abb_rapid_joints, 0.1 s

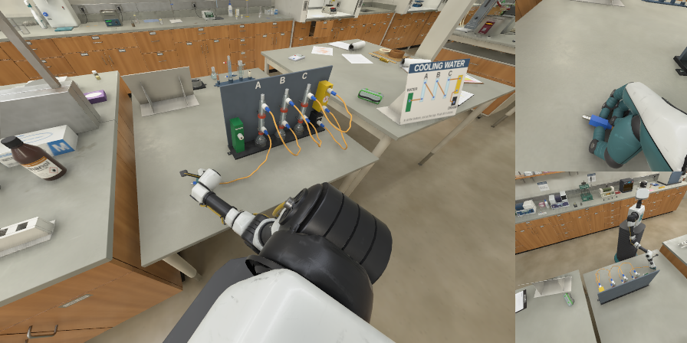R joints 17 9 69 -7 -42 64, 583 -328 -4, 37 31 -88, 64 -77 0, 4, tips 18 32 105, 19 58 107, 6 44 72, -10 40 64, -21 39 58. Torso joints 371. Base. Head -55 49. Camera 46 -68 709, 36 -54 -76, -82 -57 2
MoveAbsJ [17.4,9.1,69.3,-6.9,-42.0,64.2], vmax, fine, tool0;
g_MoveTo 4.0;
Set_thumb [18.1,31.8,105.4];
Set_index [19.4,57.9,107.1];
Set_middle [6.1,43.6,72.4];
Set_ring [-10.1,40.2,64.4];
Set_little [-21.3,39.4,58.1];
Set_torso [370.7];
Set_base [0.0,0.0,0.0];
Set_head [-55.5,48.6];

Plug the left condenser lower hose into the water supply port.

MoveAbsJ [17.3,9.1,70.1,-6.7,-42.6,64.1], vmax, fine, tool0;
g_MoveTo 0.0;
Set_thumb [20.1,52.8,94.4];
Set_index [22.6,39.6,95.3];
Set_middle [6.1,43.7,69.4];
Set_ring [-10.2,40.2,61.4];
Set_little [-20.3,39.4,55.1];
Set_base [-0.1,-0.2,0.0];
Set_head [-55.4,48.6];
